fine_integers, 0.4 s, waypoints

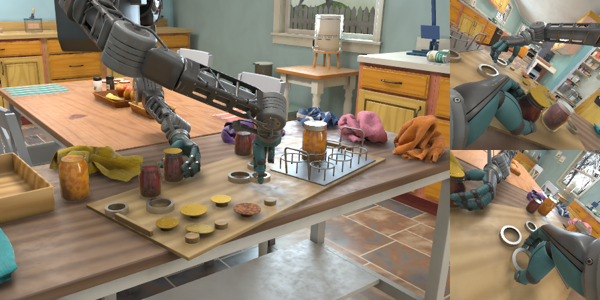R 519 -287 50, -1 0 -100, -13 99 0, 50, tips 15 16 124, 24 81 126, 6 80 125, -10 42 57. L 277 -262 50, -26 -89 -37, -96 28 -2, 51, tips 15 -13 124, 21 -79 125, 4 -79 125, -13 -78 122. Base. Camera 607 -1502 496, -14 94 -30, 99 15 1
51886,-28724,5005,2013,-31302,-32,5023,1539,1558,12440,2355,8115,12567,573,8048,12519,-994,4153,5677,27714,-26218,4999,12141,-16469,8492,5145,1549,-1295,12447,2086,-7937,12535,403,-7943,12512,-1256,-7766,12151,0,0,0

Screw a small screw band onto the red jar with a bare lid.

44954,-28161,9115,11675,-29171,13,3460,1738,4281,11835,2245,6618,12371,573,6750,12221,-994,4214,5589,27765,-26177,4984,12147,-16448,8479,3664,1623,-4245,11851,2094,-6320,12337,405,-7041,12410,-1263,-7348,12152,0,2,1
